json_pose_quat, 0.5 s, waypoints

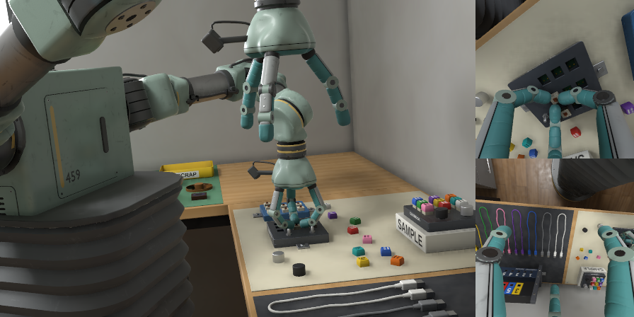R 452 -18 286, 0 0 -100, 0 100 0, 142, tips 0 -82 147, 71 41 147, -71 41 147. L 359 321 23, 0 0 -100, -43 90 0, 14, tips 0 14 132, 14 -7 132, -13 -7 133. Base. Camera 662 -716 374, -37 91 -18, 93 36 -9
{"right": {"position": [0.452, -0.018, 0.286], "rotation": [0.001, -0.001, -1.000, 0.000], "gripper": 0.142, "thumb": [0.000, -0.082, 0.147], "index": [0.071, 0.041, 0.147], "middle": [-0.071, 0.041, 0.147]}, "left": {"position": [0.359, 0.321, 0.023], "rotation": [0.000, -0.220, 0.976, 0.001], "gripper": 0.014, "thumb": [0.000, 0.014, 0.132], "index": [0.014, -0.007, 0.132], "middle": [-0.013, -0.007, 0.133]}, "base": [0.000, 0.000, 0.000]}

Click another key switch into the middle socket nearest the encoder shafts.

{"right": {"rotation": [0.001, -0.001, -1.000, 0.001]}, "left": {"position": [0.325, 0.371, 0.034], "rotation": [0.000, -0.219, 0.976, 0.000], "gripper": 0.026, "thumb": [0.000, 0.022, 0.132], "index": [0.019, -0.010, 0.132], "middle": [-0.019, -0.011, 0.132]}}
